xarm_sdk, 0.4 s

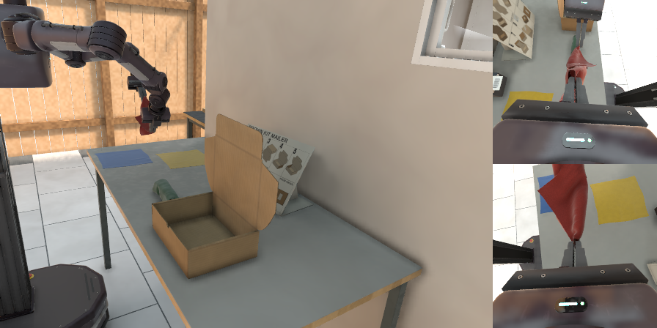R 498 -96 1057, 1 63 -78, 100 -4 -2, 3. L 509 93 1152, 1 -73 -68, -100 -1 0, 2. Base. Camera 137 -1573 1461, 46 82 -34, 88 -47 6
right.set_servo_cartesian([498.5, -95.8, 1056.7, -178.2, -38.7, 86.6])
right.set_gripper_position(20)
left.set_servo_cartesian([509.0, 93.3, 1151.8, -179.9, -47.1, -89.6])
left.set_gripper_position(15)
base.move(0.0, 0.0, 0.0)

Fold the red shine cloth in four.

right.set_servo_cartesian([498.8, -94.7, 1049.0, -180.0, -40.2, 89.6])
right.set_gripper_position(41)
left.set_servo_cartesian([508.6, 92.0, 1160.8, -179.9, -45.9, -90.1])
left.set_gripper_position(2)
base.move(0.1, 0.1, 0.0)
